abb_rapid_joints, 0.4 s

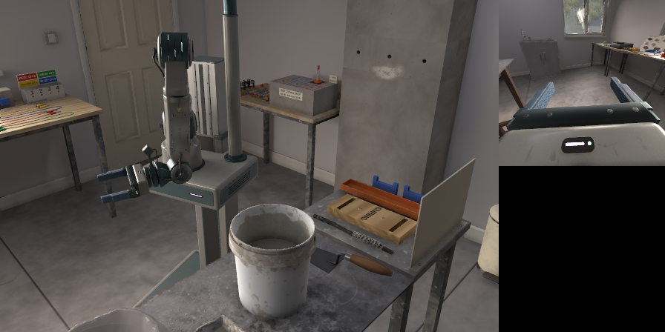R joints -41 33 -6 146 -103 83 -6, 457 20 993, 76 -65 -7, -64 -76 10, 110. Torso joints 510. Base. Camera 1218 919 1567, -79 -44 -42, -47 88 -2
MoveAbsJ [-41.4,33.0,-6.1,146.1,-102.8,82.6,-6.1], vmax, fine, tool0;
g_MoveTo 110.0;
Set_torso [509.6];
Set_base [0.0,0.0,0.0];

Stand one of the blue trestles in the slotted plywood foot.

MoveAbsJ [-41.5,33.1,-6.0,146.0,-102.6,82.6,-6.2], vmax, fine, tool0;
Set_base [22.9,2.5,13.4];
